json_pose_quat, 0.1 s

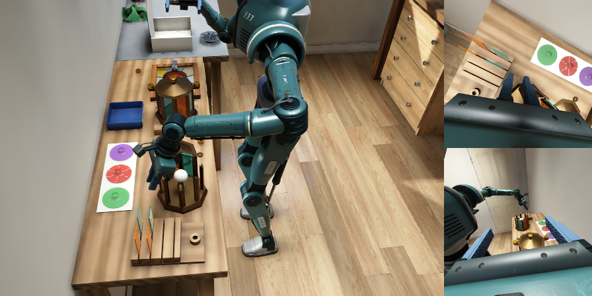R 347 -160 388, 3 100 -7, 100 -3 8, 110. L 444 528 172, 40 10 -91, 26 -96 1, 20. Base. Camera 286 1304 1033, -4 -73 -69, -100 6 0
{"right": {"position": [0.347, -0.160, 0.388], "rotation": [0.456, -0.505, -0.529, -0.507], "gripper": 0.110}, "left": {"position": [0.444, 0.528, 0.172], "rotation": [0.021, -0.969, -0.132, -0.209], "gripper": 0.020}, "base": [0.000, 0.000, 0.000]}

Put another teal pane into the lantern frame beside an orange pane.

{"left": {"position": [0.447, 0.547, 0.171], "rotation": [0.062, -0.923, -0.322, -0.201]}}
